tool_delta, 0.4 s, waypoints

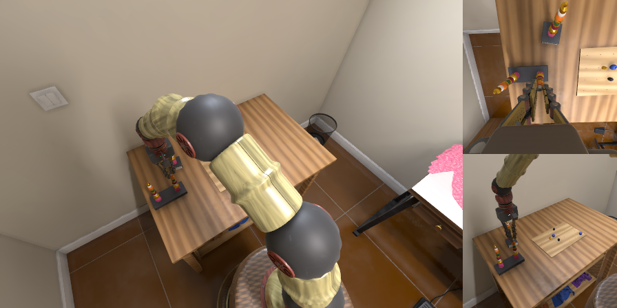R -264 782 467, 0 100 -1, 84 0 54, 14. Base. Camera 977, 0 81 58, 100 0 0

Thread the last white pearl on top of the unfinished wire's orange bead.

R500500509500500500495 B500500500
